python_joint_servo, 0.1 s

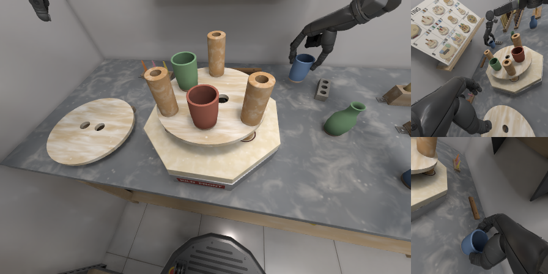R joints 122 29 -88 51 111 -69 -30, 735 -180 97, 0 0 -100, 63 78 0, 45, tips 15 15 124, 23 75 126, 6 75 125, -10 41 57, -21 41 52. L joints 152 68 -78 92 116 -102 -2, 449 343 302, 0 0 -100, -77 64 0, 68, tips 14 -5 124, 24 -88 126, 7 -89 126, -10 -40 66, -21 -39 59. Torso joints 81. Base. Camera 251 18 360, 54 15 -83, 18 -98 -7
right.servo_j([2.123, 0.512, -1.539, 0.891, 1.944, -1.211, -0.527])
right.gripper.move(0.045)
right.move_thumb(0.015, 0.015, 0.124)
right.move_index(0.023, 0.075, 0.126)
right.move_middle(0.006, 0.075, 0.125)
right.move_ring(-0.010, 0.041, 0.057)
right.move_little(-0.021, 0.041, 0.052)
left.servo_j([2.655, 1.193, -1.366, 1.607, 2.030, -1.774, -0.042])
left.gripper.move(0.068)
left.move_thumb(0.014, -0.005, 0.124)
left.move_index(0.024, -0.088, 0.126)
left.move_middle(0.007, -0.089, 0.126)
left.move_ring(-0.010, -0.040, 0.066)
left.move_little(-0.021, -0.039, 0.059)
torso.move(0.081)
base.move(0.000, 0.000, 0.000)

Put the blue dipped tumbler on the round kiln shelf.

right.servo_j([2.171, 0.616, -1.513, 1.095, 1.975, -1.273, -0.509])
right.gripper.move(0.030)
right.move_thumb(0.015, 0.028, 0.123)
right.move_index(0.023, 0.069, 0.125)
right.move_middle(0.007, 0.069, 0.124)
right.move_ring(-0.010, 0.042, 0.056)
right.move_little(-0.021, 0.041, 0.051)
left.servo_j([2.652, 1.194, -1.367, 1.609, 2.030, -1.772, -0.043])
left.gripper.move(0.069)
left.move_thumb(0.015, -0.005, 0.124)
left.move_index(0.024, -0.089, 0.126)
left.move_middle(0.006, -0.089, 0.126)
